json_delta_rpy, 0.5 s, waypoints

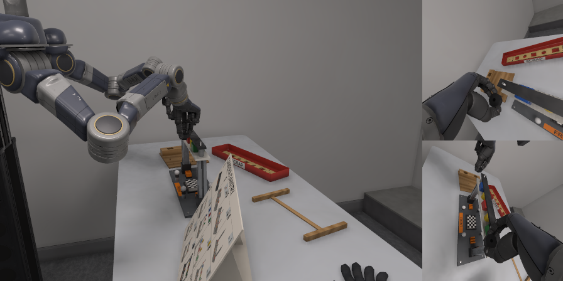R 505 -68 1042, 0 -1 -100, 56 83 -1, 26, tips 15 24 124, 25 64 126, 6 66 125, -10 42 56, -22 42 51. L 507 248 1042, 0 0 -100, -57 -82 0, 27, tips 15 -25 124, 23 -67 125, 6 -66 126, -10 -43 56, -22 -42 50. Base. Camera 338 -1142 1340, 23 93 -29, 97 -24 -2

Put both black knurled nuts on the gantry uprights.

{"right": {"position": {"x": 45.1, "y": -14.6, "z": 21.6}, "rotation": {"roll": 0.2, "pitch": -0.1, "yaw": 15.8}, "grip": 0.12, "thumb": {"thumb_x": 1.7, "thumb_y": 19.0, "thumb_z": -5.0}, "index": {"index_x": -1.6, "index_y": -10.2, "index_z": -2.9}, "middle": {"middle_x": 0.5, "middle_y": -9.6, "middle_z": -3.6}, "ring": {"ring_x": -0.1, "ring_y": 0.3, "ring_z": 0.0}, "little": {"little_x": 0.5, "little_y": -0.4, "little_z": 0.1}}, "left": {"position": {"x": 44.0, "y": 15.4, "z": 22.8}, "rotation": {"roll": 0.1, "pitch": 0.1, "yaw": 16.4}, "grip": 0.13, "thumb": {"thumb_x": 1.0, "thumb_y": -17.8, "thumb_z": -4.9}, "index": {"index_x": -0.9, "index_y": 7.4, "index_z": -1.9}, "middle": {"middle_x": 0.0, "middle_y": 9.0, "middle_z": -3.3}, "ring": {"ring_x": -0.3, "ring_y": 0.6, "ring_z": 0.1}, "little": {"little_x": 0.4, "little_y": 0.0, "little_z": -0.1}}, "base": {"forward": 0.2, "left": 0.2, "turn_left": 0.0}}
